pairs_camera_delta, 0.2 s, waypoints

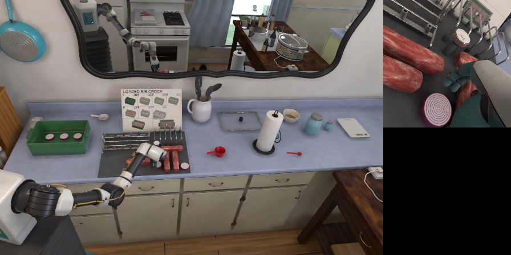R -215 215 1639, -8 74 67, 9 -66 75, 68, tips 15 5 125, 24 88 126, 6 88 126, -10 40 66, -21 39 60. Base. Camera 1312, 7 -74 -66

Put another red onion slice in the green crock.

position x=-1 y=+13 z=+12 rotation rx=-0.1 ry=+0.4 rz=-0.5 grip=-19 thumb thumb_x=+0 thumb_y=+11 thumb_z=+0 index index_x=+0 index_y=-10 index_z=+0 middle middle_x=+0 middle_y=-9 middle_z=+0 ring ring_x=+0 ring_y=+0 ring_z=+0 little little_x=+1 little_y=+0 little_z=+0 | base forward=+0 left=+0 turn_left=+0.0
